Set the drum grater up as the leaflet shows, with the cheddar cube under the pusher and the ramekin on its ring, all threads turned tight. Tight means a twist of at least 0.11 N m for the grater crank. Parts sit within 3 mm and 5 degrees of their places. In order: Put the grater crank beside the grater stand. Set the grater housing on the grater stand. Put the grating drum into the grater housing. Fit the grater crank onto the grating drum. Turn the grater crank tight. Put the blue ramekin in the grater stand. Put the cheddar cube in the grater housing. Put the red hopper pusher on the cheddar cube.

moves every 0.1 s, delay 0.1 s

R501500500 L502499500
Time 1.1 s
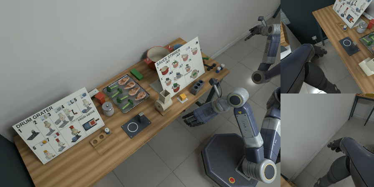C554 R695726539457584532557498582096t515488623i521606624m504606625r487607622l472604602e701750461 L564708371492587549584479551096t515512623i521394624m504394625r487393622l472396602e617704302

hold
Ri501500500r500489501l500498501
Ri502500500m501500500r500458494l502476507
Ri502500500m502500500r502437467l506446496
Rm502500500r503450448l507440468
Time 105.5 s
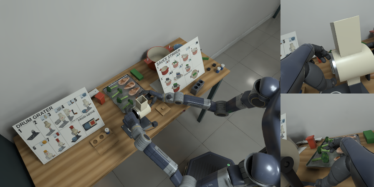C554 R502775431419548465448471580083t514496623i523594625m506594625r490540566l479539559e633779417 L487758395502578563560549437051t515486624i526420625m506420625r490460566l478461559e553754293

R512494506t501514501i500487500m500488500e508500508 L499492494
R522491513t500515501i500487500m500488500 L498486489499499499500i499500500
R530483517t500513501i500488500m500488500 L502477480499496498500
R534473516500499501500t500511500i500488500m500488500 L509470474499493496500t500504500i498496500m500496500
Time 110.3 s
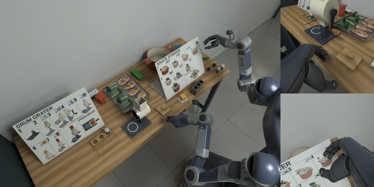C554 R611722508424564509511500599032t515523624i523570626m506570625r490540566l478539559e675758451 L553779403487581557598500522062t515492624i524415625m506415625r490460566l478461559e569770310

R520536528489513495500e503504496
R519537527490513496500e503503497
R519535525490512497500e501503497
R517533523491511497500e499502499
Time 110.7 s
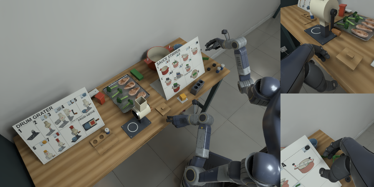C554 R620739521430571511531515594032t515523624i523570626m506570625r490540566l478539559e676760449 L553779403487581557598500522062t515492624i524415625m506415625r490460566l478461559e569770310

R513526518493509497500e499500500
R510519513495507498500
R506509506
hold
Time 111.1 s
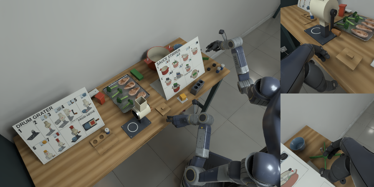C554 R625750529434574512542523588032t515523624i523570626m506570625r490540566l478539559e675760449 L553779403487581557598500522062t515492624i524415625m506415625r490460566l478461559e569770310

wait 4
R500498499
hold
R500498498
hold
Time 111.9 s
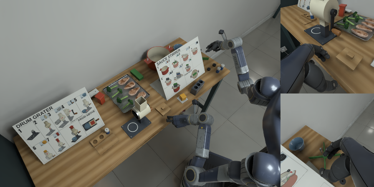C554 R625749529434574513542523588032t515523624i523570626m506570625r490540566l478539559e675760449 L553779403487581557598500522062t515492624i524415625m506415625r490460566l478461559e569770310

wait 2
R500497499 L500497499
R500491499e500491501 L500491499e498490501
R500482498e500482501 L501483499e499482501
R501475498e500477502 L501476499e499478502
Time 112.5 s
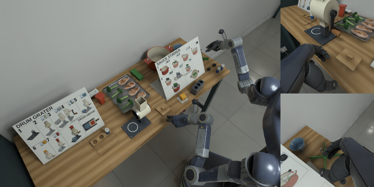C554 R625748529434574512542523588032t515523624i523570626m506570625r490540566l478539559e675759449 L553777403487581557598500522062t515492624i524415625m506415625r490460566l478461559e569768311

R501474498e499477503 L501474498e499478503
R501476499e499478502 L500477498e499479502
R500479499e499480501 L500480499e500480501
R500481499e499481500 L501481499e500480501
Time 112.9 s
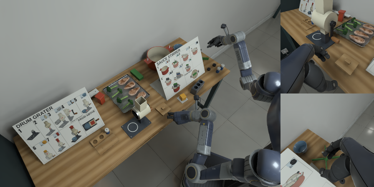C554 R625737529434574513542523588032t515523624i523570626m506570625r490540566l478539559e675749450 L553767403487581557598500522062t515492624i524415625m506415625r490460566l478461559e568759311

R501485498e500483497 L501485499e501481499
R501492498e500490497 Le502488498
hold
hold
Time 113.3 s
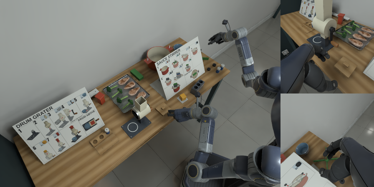C554 R625731529434574513542523588032t515523624i523570626m506570625r490540566l478539559e675742449 L553761403487581557598500522062t515492624i524415625m506415625r490460566l478461559e569751310

hold
hold
hold
B499495502
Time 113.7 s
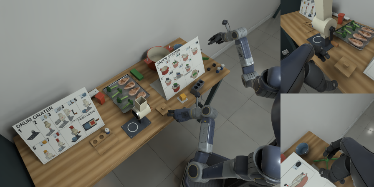C554 R625732529434574512542523588032t515523624i523570626m506570625r490540566l478539559e675743449 L553761404487581557598500522062t515492624i524415625m506415625r490460566l478461559e569752310

B497486507
B494475512
B492465516
B490457519
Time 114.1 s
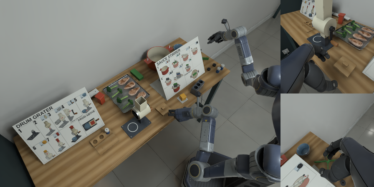C554 R624731531434574512541522589032t515523624i523570626m506570625r490540566l478539559e677743454 L554761405487581557597499524062t515492624i524415625m506415625r490460566l478461559e573752313

B489451523
B488447525
B488444526
B488442527
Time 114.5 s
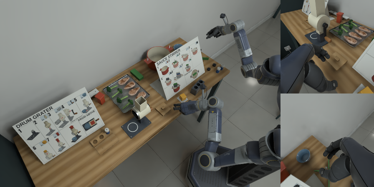C554 R625732547433574507535523591032t515523624i523570626m506570625r490540566l478539559e682743472 L563761417482581556595500530062t515492624i524415625m506415625r490460566l478461559e587752325

B488443527
B488446526
B489450523
B490456520
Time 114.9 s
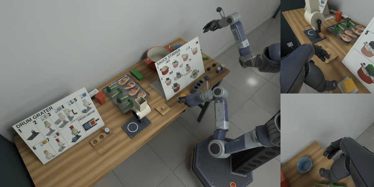C554 R623732565433574501527523593032t515523624i523570626m506570625r490540566l478539559e685743495 L572761430478581554593500538062t515492624i524415625m506415625r490460566l478461559e603752340

B492465516
B494474513
B496483508
hold
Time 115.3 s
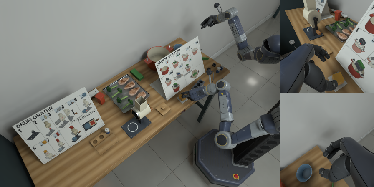C554 R621732577433574498522523595032t515523624i523570626m506570625r490540566l478539559e687743509 L577761439475581553591500542062t515492624i524415625m506415625r490460566l478461559e613752351

hold
hold
hold
hold
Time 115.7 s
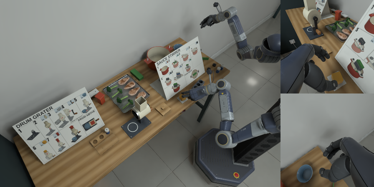C554 R620731577433574498522523595032t515523624i523570626m506570625r490540566l478539559e687743511 L577761439475581553590500543062t515492624i524415625m506415625r490460566l478461559e614752352

hold
hold
hold
hold
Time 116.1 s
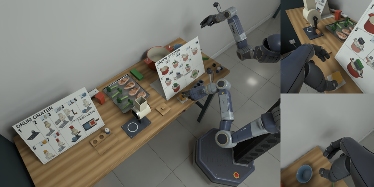C554 R620732578433574497522523595032t515523624i523570626m506570625r490540566l478539559e687743511 L577761440475581553590500543062t515492624i524415625m506415625r490460566l478461559e614752352

R495508500 L501509500
R488518502 L500518502
R482527503 L500520502500499500500
R478531504 L500517501
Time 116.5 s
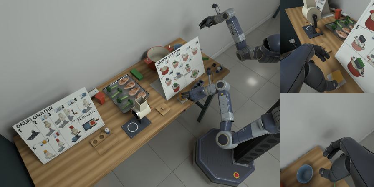C554 R618736578433574497522523595032t515523624i523570626m506570625r490540566l478539559e686744510 L577765440475581553590500543062t515492624i524415625m506415625r490460566l478461559e615753352

R476535504 L501510500
R475536504e491506494 L501503499501500501500
R475536504e491505495
R476536504501501500500e489504496
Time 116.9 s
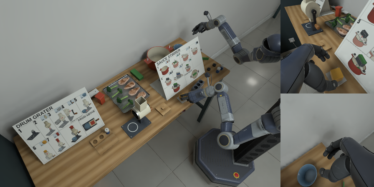C554 R607751581433574497521523595032t515523624i523570626m506570625r490540566l478539559e682748506 L577770441474581553590500544062t515492624i524415625m506415625r490460566l478461559e618755351

R477534504
R479529504
R483523502
R489516501
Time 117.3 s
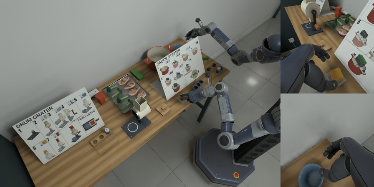C554 R596766583433574498522523595032t515523624i523570626m506570625r490540566l478539559e677749505 L577770441474581553590500544062t515492624i524415625m506415625r490460566l478461559e618755351

R495508500
hold
hold
hold
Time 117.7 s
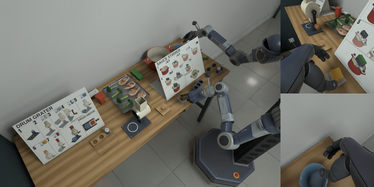C554 R593771584433574498522522595032t515523624i523570626m506570625r490540566l478539559e675749504 L577770441474581553590500544062t515492624i524415625m506415625r490460566l478461559e618755351

R496507500500500499500
R491516500t500504500i500496500m500496500
R489518500t500506499i500496499m500498499
R490516500500501500500t500503500m500497500
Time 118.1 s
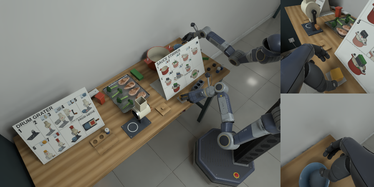C554 R590776584434575498522522595028t515525624i523568626m506568625r490540566l478539559e674749504 L577770441474581553590500544062t515492624i524415625m506415625r490460566l478461559e618755351

R491514500t500506499i500496499m500497499
R492512499t500499500i501500500m500499500
R492511498t500504499i500498500m500499500r500500499
R492510498t500498501i500502501m500501501r500500501
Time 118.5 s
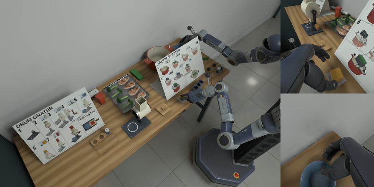C554 R586782584434575498523523595021t515529624i524565625m506566625r490540566l478539559e670749504 L577770441474581553590500544062t515492624i524415625m506415625r490460566l478461559e618755351

R496505499r500500501
hold
hold
R501499498t500505500i500495500m500495500
Rt500506500i500494500
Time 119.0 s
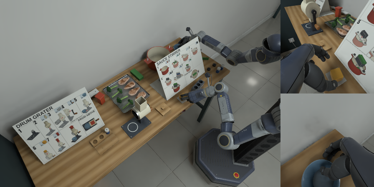C554 R584784584434575498523522595024t515528625i524566626m506566625r490540567l478539559e669748504 L577770441474581553590500544062t515492624i524415625m506415625r490460566l478461559e618755351

Rt500506500i500493500m500494500
Rt500505500i500493500m500494500
Rt500505500i500493500m500495500
Rt500505500i500493500m500494500
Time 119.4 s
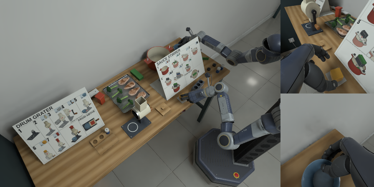C554 R584785584434575498523523595008t515535625i524558626m506559626r490540567l478539559e669748504 L577770441474581553590500544062t515492624i524415625m506415625r490460566l478461559e618755351

Rt500505500i500494500m500494500
Rt500501499i500496499m500494499
Rt501510496i498493497m499496497r500500498l500500499
Rt502521491i497490495m499493495r500500497l501500497
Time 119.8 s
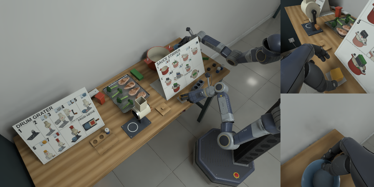C554 R584785584434575498523523595000t515537625i524551626m506552626r490540567l478539559e669748504 L577770441474581553590500544062t515492624i524415625m506415625r490460566l478461559e618755351

Rt504531485i497489494m499491494r500500497
Rt504531486m500492496r500500497l501501497
Ri497488494r500500497
Rt503528488i496486494m499490495r500500497l501501498
